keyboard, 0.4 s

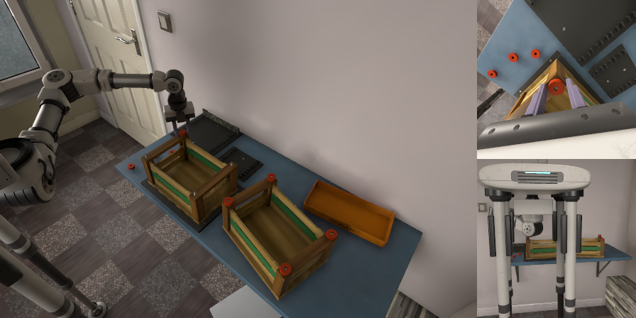R -223 713 881, 0 100 1, 95 0 31, 38. Base. Camera 873, 0 70 71, 100 -1 0

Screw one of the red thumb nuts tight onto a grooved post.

> q48 x38
